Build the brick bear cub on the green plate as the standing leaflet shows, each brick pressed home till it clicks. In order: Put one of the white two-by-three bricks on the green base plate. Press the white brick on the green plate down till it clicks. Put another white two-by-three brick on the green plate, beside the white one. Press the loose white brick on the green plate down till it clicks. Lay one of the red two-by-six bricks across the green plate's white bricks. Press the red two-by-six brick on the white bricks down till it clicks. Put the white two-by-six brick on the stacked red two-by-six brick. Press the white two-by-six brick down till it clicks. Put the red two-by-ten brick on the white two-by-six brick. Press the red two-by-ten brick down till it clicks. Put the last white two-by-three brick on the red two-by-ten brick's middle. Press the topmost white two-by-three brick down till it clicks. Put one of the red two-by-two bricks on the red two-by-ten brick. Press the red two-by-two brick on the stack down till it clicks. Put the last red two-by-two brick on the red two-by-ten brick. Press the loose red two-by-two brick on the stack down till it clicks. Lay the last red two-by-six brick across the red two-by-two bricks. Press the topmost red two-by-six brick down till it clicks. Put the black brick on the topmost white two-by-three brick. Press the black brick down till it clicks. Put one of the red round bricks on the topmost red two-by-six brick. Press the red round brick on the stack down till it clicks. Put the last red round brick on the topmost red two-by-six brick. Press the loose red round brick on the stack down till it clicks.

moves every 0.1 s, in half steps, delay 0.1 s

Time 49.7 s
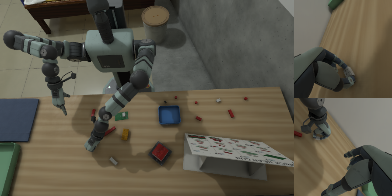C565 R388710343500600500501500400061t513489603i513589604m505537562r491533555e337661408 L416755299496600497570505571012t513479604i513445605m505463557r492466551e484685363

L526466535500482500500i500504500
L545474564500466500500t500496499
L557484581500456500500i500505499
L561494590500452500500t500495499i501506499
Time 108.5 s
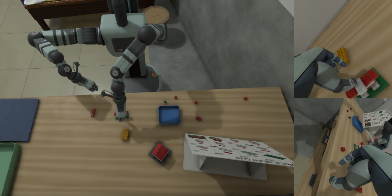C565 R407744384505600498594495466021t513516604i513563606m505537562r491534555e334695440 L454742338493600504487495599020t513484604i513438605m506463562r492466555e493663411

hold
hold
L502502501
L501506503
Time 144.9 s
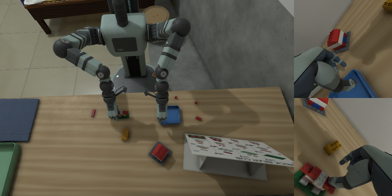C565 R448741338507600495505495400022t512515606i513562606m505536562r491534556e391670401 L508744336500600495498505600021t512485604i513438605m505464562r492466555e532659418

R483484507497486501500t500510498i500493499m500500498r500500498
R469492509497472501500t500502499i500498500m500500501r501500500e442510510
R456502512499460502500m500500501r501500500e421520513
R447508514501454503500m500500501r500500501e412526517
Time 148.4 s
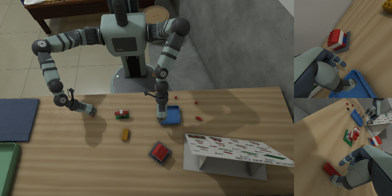C565 R407753349505600500599495485016t512520604i513559606m505536562r492534556e354684412 L508744336500600495498505600021t512485604i513438605m505464562r492466555e532659418

R502516501
R501510503
R501504503
hold
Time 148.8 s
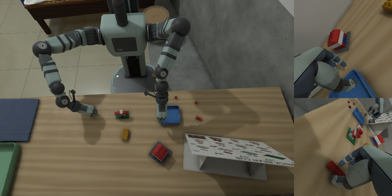C565 R407755349505600499599495485016t512519604i513559606m505536562r492534556e354685412 L508744336500600495498505600021t512485604i513438605m505464562r492466555e532659418

hold
R499500502i500499500
R498498504t500505499i500495499m500500499r500500499
Rt500506499i500494499m500500497r500500497
Ri500494499
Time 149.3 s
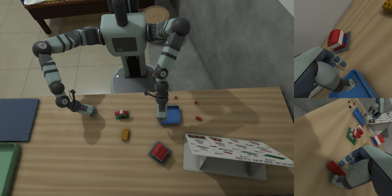C565 R407755349505600500599495485012t512522604i513557605m505536562r492534555e354685412 L508744336500600495498505600021t512485604i513438605m505464562r492466555e532659418

Rm500500497
Rt500497501i499501501m500500503r500500502
Rt500500501i500499501
Rt500502501i500497501
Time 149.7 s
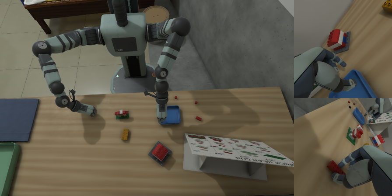C565 R407755349505600500599495485009t512524604i513554605m505536561r492534554e354685412 L508744336500600495498505600021t512485604i513438605m505464562r492466555e532659418

Rt500504500i500495500r500500501
Rt500505500i500496500
Rt501503499i501495498m500500499
R502496501t501505499i501493498m500500498r500500498
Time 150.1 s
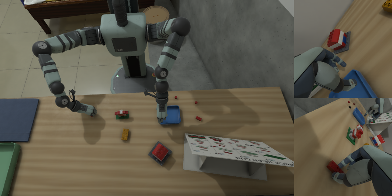C565 R407755349505600499599495485005t512526605i513551606m505536563r492534555e354685412 L508744336500600495498505600021t512485604i513438605m505464562r492466555e532659418

R502480501500502500500m500500497e499500502
R506464501500506500500t500507498i501494498r500500497
R524458501500520500500m500500497
R545460499499536502500r500500498
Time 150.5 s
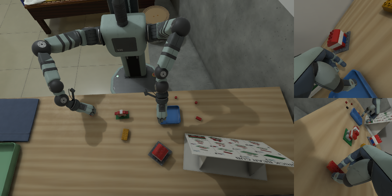C565 R409750349505600499597495478005t512526604i513550605m505536560r492534552e354683414 L508744336500600495498505600021t512485604i513438605m505464562r492466555e532659418

R558470499499546502500
R563476497500550500500m500500498r500501498
R563482497500552500500
R562482496498552499500
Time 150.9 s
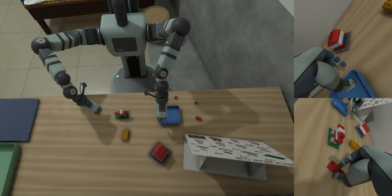C565 R420745348504600498586495449005t512526604i513550605m505537558r492534551e355681414 L508743336500600495498505600021t512485604i513438605m505464562r492466555e532659418

R563482497498552499500
R563482497500552500500e552474474
R563484497500552500500e565472471
R563484497500552500500e578468471
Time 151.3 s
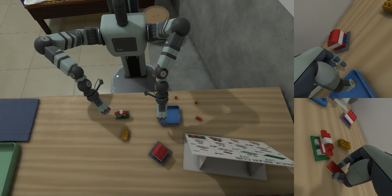C565 R434741347503600496557495418005t512526604i513550605m505537557r492535550e366674409 L508744336500600495498505600021t512485604i513438605m505464562r492466555e532659418

R562482496500550500500
R559484497500550500500
R552490498500546500500
R543496499500538500500
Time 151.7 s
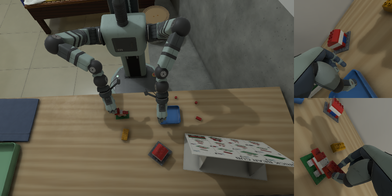C565 R447738346501600495524495403005t512526604i513550605m505537557r492535550e386667405 L508744336500600495498505600021t512485604i513438605m505464562r492466555e532659418

R530506499500530500500
R517512502500522500500
R508510502
R502502501498504499500
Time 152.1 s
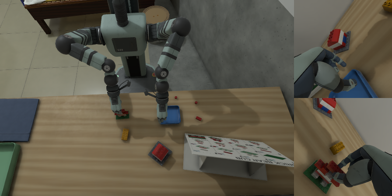C565 R452740345500600495508495400005t512526604i513550605m505537557r492535550e396666403 L508744336500600495498505600021t512485604i513438605m505464562r492466555e532659418

hold
R498498504
R498500504
R499504502500502500500
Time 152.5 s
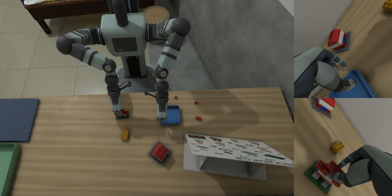C565 R452740345501600495507495400005t512526604i513550605m505537557r492535550e396666403 L508744336500600495498505600021t512485604i513438605m505464562r492466555e532659418

R497510501502504501500
R496508503502504501500
R498506504
Rt502507499i501494499m500501499r500500499
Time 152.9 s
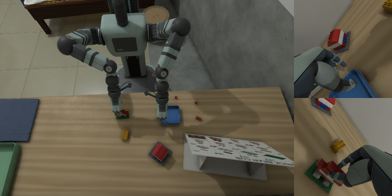C565 R452742345500600495505496400005t512526604i513550605m505537557r492535550e397667403 L508744336500600495498505600021t512485604i513438605m505464562r492466555e532659418

R499504502
hold
hold
hold
R499498502
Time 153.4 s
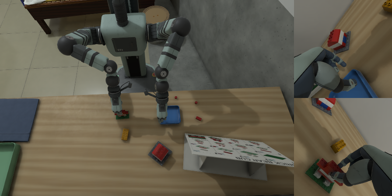C565 R452742345500600495505495400005t513526605i513551606m505538556r492535549e398667403 L508744336500600495498505600021t512485604i513438605m505464562r492466555e532659418

R499494502
R497496501500496500500
R498498499
R497500501498496499500
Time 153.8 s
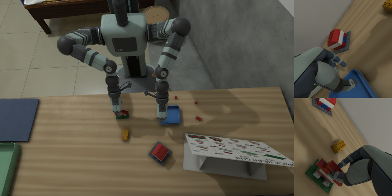C565 R452742345500600496507496400005t513526605i513551606m505538556r492535549e397667403 L508744336500600495498505600021t512485604i513438605m505464562r492466555e532659418

R499502502t500506498
R499502502500500500500t500505498r500500501
hold
Rt500506498
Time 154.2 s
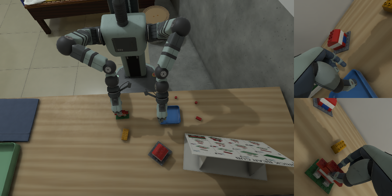C565 R452742345500600495508495400005t513526604i513551606m505538556r492535550e397667403 L508744336500600495498505600021t512485604i513438605m505464562r492466555e532659418

hold
hold
Rr500500499
R496500503
hold
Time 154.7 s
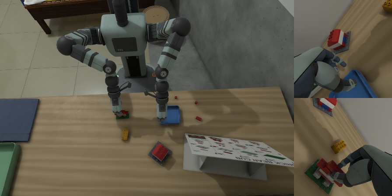C565 R452742345500600495508495400005t513526604i513551606m505538556r492535550e397667403 L508744336500600495498505600021t512485604i513438605m505464562r492466555e532659418

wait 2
Rt500503499i500497499
R497498501t500501500i500499500
Rt500499500i500501500
hold
R499494502t500499500i500501500
R499488502501500498500t500499500i500502500
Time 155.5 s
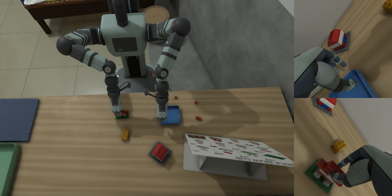C565 R451742345500600495508495400007t513525604i513552606m505538556r492535549e396667403 L508744336500600495498505600021t512485604i513438605m505464562r492466555e532659418

R500484496506500496500t500495500i499505500
R500486487512500493500t500492500i500509499m500499503r500499503
R500492473515500492500t500491500i500510499r500499505
R500498467512498493500t500494500i500507499m500499503
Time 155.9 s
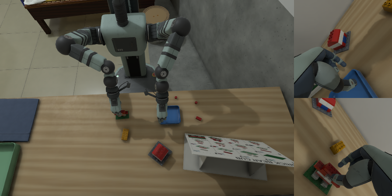C565 R451739343504600501507501400016t513519604i513558606m505537557r492534551e395668402 L508744336500600495498505600021t512485604i513438605m505464562r492466555e532659418

R500500478t500498500m500500504r500500503
R499500493501500498500r500500502
hold
Ri500499500
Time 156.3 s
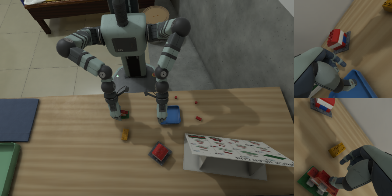C565 R451740339506600506508505400022t513516604i513563605m505536561r492534555e396669401 L508744336500600495498505600021t512485604i513438605m505464562r492466555e532659418

hold
R499502502
R499506502
R496516503
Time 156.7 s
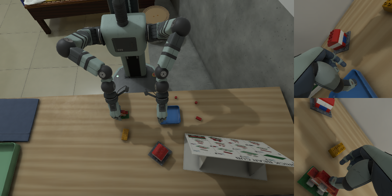C565 R451740339506600505508505400021t513516604i513562605m505537562r492534555e396670401 L508744336500600495498505600021t512485604i513438605m505464562r492466555e532659418

R496526505
R495538506t500501500
R493548505
R493548505493500501500e489524486
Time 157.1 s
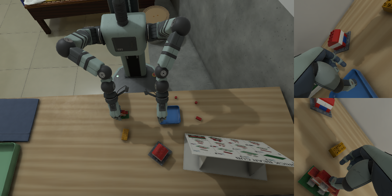C565 R451740339508600505508504400021t513516604i513562605m505537562r492534555e395670400 L508743337500600495498505600021t512485604i513438605m505464562r492466555e532659417

R493548505484502501500
R495548506486500502500t498501502
hold
Rt497500502
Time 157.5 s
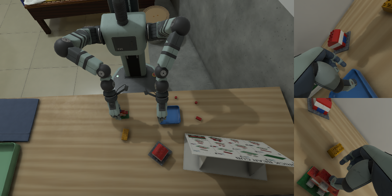C565 R451740340509600498508497400020t515516603i513562605m505537562r492534555e392671401 L508743337500600495498505600021t512485604i513438605m505464562r492466555e532659417

Rt496500502
Rt497498502
Rt498498502
Rt498497502
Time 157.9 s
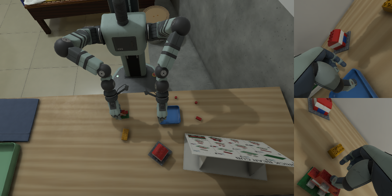C565 R451740340509600497508497400018t512518604i513562605m505537562r492534555e392671401 L508743337500600495498505600021t512485604i513438605m505464562r492466555e532659417

R496550500
R493552501500500504500t498496502
R489552499505500504500t499496502
R489554499509500504500t499495502
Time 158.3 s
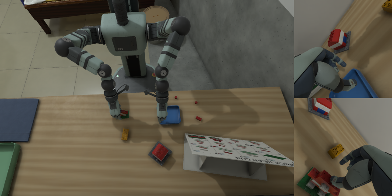C565 R451740340509600499507498400018t512518604i513562605m505537562r492534555e393671401 L508743337500600495498505600021t512485604i513438605m505464562r492466555e532659417

R493556501513498504500
R495556502515498505500t499495501
R492556503515498505500t499494501
hold
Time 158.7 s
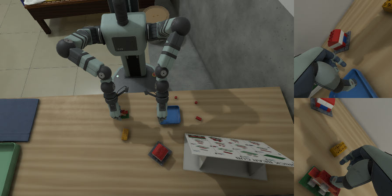C565 R452741339508599508508507401019t512518605i513562605m505537562r492534555e395671400 L508743337500600495498505600021t512485604i513438605m505464562r492466555e532659417

R492554507t500494501
L498500499
hold
R492550507 L499502502500498500500t500498500
R495538506 L503502512500492500500t500499500i500501500
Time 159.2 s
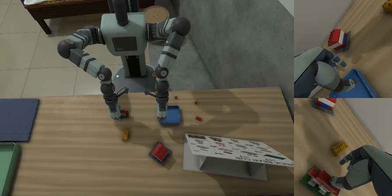C565 R451741339508599511508510401020t512517605i513562605m505537562r492534555e396672399 L508743337500600495498505600021t512485604i513438605m505464562r492466555e532659417

R496524503 L507504528500484500500t500495500i500504500m500500499
R497512501t500495501 L512506553500472500500t500499500i500500501m500500501
R500500500 L516508572500460500500t500497500i500502500m500500501
R499494502497500501500 L520508583498456499500t500496499i500504499m500499500
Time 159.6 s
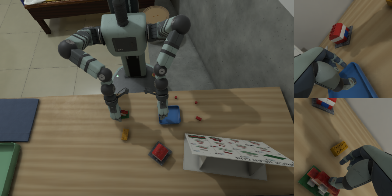C565 R451741338506599512508511401023t512514605i513562605m505537562r492534555e397671400 L510745343500600495486505599017t512482604i513439605m505464562r492466555e532657420

R498488504497498501500 L523508586498454499500t500499500i500502500m500499500
R490484511497494501500t500501499 L520508578500458500500t500498500i500503500m500500499
R481486522496486500500t500504499 L517510566500464500500t500496499i500504499m500500498r500500498
R463494540496474500500 L511512550501474498500t500501500i499500500m500501500r500500501
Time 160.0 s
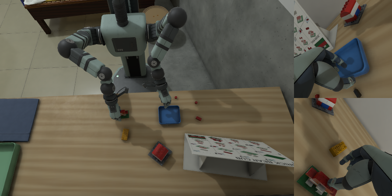C565 R450739339505599511511510401024t512512605i513562605m505537562r492534555e394669402 L515747361502600495452505588014t512479604i513442605m505463562r492466555e526651426

R447500554494462499500 L508514535501482498500i500498500m500500501r500500501
R436506564494454499500 L502508519500490500500
R433506570494452499500e385518540
R434508572494450499500e386528547
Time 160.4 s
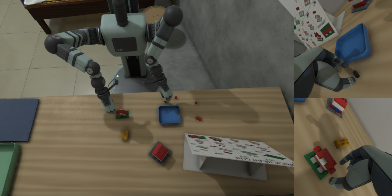C565 R441739349503600508535506406022t512515605i513562605m505537562r492534555e378669407 L517749368503600496442506582015t512480604i513441605m505463562r492466556e523650426

R434508572494450499500e393534555
R432508572494450499500e399542562
R433508570494450499500
R433508570495452497500
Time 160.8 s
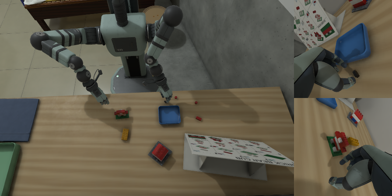C565 R426741364501600503566502425021t512515605i513562605m505537562r492534555e354675419 L517749368503600496442505582016t512480604i513441605m505463562r492466556e523650426

R437508567495454497500
R443508559495458497500
R451506552496464498500
R463504540498472499500
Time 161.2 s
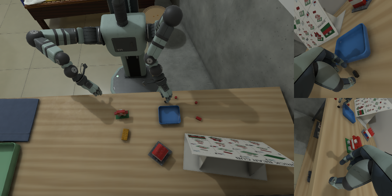C565 R413743378503600499587497451021t512515605i513562605m505537562r492534555e339687434 L516749368503600496442505582016t512480604i513441605m505463562r492466556e523650426

R474502530498478499500
R488502516
hold
hold
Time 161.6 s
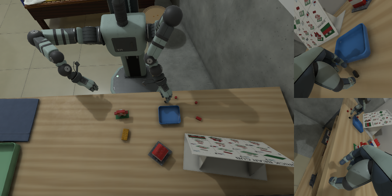C565 R407743384505600498594495466021t512515605i513562605m505537562r492534555e334693440 L516749368503600496442505582016t512480604i513441605m505463562r492466556e523650426

R502498501500500500500
L501500503
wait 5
L504510497
L507522495
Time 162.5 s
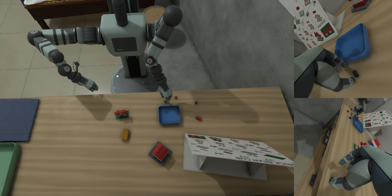C565 R407743384505600498594495466021t512515605i513562605m505537562r492534555e334693440 L516749368503600496442505582016t512480604i513441605m505463562r492466556e523650426

L507528495502502501500
L504528495
L503524499
L501518503
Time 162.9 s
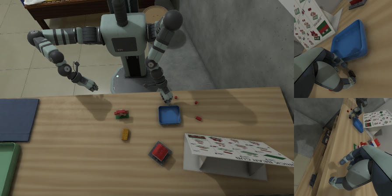C565 R407743384505600498594495466021t512515605i513562605m505537562r492534555e334693440 L517754366503600497443505582016t512480604i513441605m505463562r492466556e523653421

R502498501 L501508503
L501506503
hold
hold
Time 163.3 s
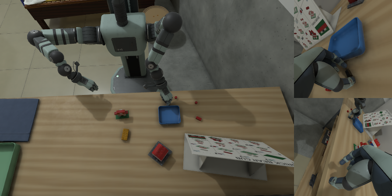C565 R407743384505600498594495466021t512515605i513562605m505537562r492534555e334693440 L517756366503600496443505582015t512480604i513441605m505463562r492466556e523654420

L501502503t501499501
L500498504t501496500i500504500
Li500507500
L499498502t501495500i500504500
Li500504500
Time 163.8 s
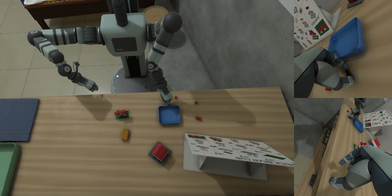C565 R407743384505600498594495466021t512515605i513562605m505537562r492534555e334693440 L517756366503600497443504582009t513476604i513446605m505463562r492466556e523654420

Lt500497500i500504500
Li500502500
Lm500500499r500500499
Lt500497499i500502499m500500498r500500498
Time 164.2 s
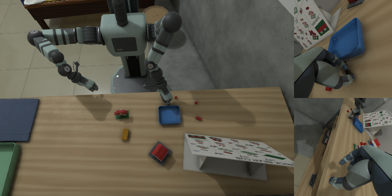C565 R407743384505600498594495466021t512515605i513562605m505537562r492534555e334693440 L517756366503600497443505582006t513474604i513448605m505463562r492466556e522654420

hold
L502498501t500498500
L502494501m500500499r500500499
L501480503
L497464501500506500500i500501500
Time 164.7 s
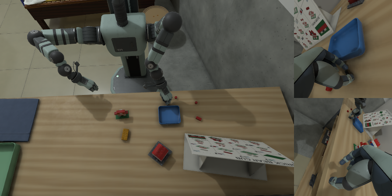C565 R407743384505600498594495466021t512515605i513562605m505537562r492534555e334693440 L517755366503600497443505582006t513474604i513448605m505463560r492466554e523654420

L479460497500520500500
L460466492500536500500
L448476488500546500500e529498514
L443484488500550500500
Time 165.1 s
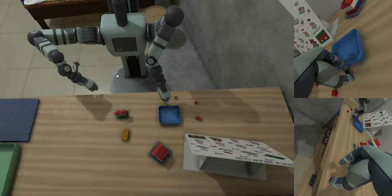C565 R407743384505600498594495466021t512515605i513562605m505537562r492534555e334693440 L512748365503600496455505589006t513474605i513448605m505463560r492466553e525651426

L443488488499552502500
L443488488499552502500
L443486486500552500500
L443488486500552500500
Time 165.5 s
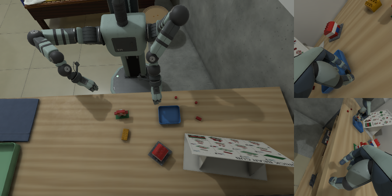C565 R407743384505600498594495466021t512515605i513562605m505537562r492534555e334693440 L500745362500600495492505600006t513474605i513448605m505463560r492466553e531652428

L443490488502552501500
L443490488502550501500
L443488488500550500500
L442488487500552500500
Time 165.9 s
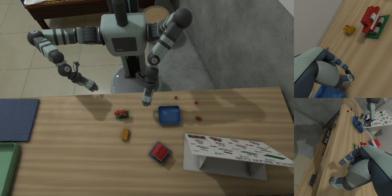C565 R407743384505600498594495466021t512515605i513562605m505537562r492534555e334693440 L486743358499600496533504594006t513474605i513448605m505463560r492466553e535655424

L442488487500552500500
L443488488500552500500
L443488488500552500500
L442488487501552503500
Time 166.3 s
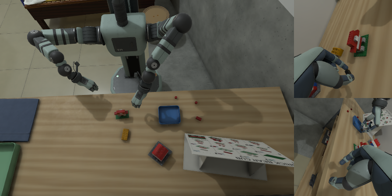C565 R407743384505600498594495466021t512515605i513562605m505537562r492534555e334693440 L475740356498600496563504578006t513474605i513448605m505463560r492466553e534657420

L442488487501550503500
L442488487500550500500
L443490490500550500500
L445492489500550500500
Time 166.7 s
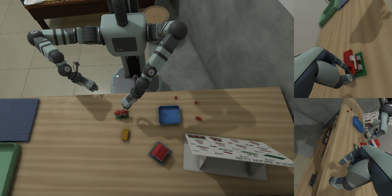C565 R407743384505600498594495466021t512515605i513562605m505537562r492534555e334693440 L461738352496600498589504544006t513474605i513448605m505463560r492466553e526663411

L455496492499544502500
L467502495499536502500
L479508497502528501500
L487512498500520500500
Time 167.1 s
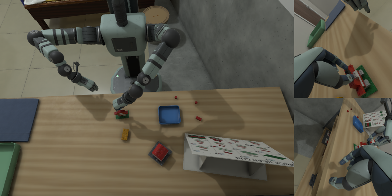C565 R407743384505600498594495466021t512515605i513562605m505537562r492534555e334693440 L452737350495600499599505515006t513474605i513448605m505463560r492466553e519668405

L496508500500512500500
hold
hold
hold
